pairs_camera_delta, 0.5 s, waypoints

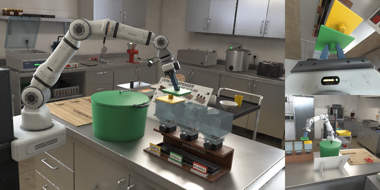R 162 -39 1377, 35 92 15, 22 -24 94, 25. Base. Camera 641, 5 -97 -25

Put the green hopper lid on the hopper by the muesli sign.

position x=+67 y=+46 z=-38 rotation rx=-0.8 ry=+1.9 rz=+0.0 grip=-23 | base forward=+0 left=+0 turn_left=+0.0
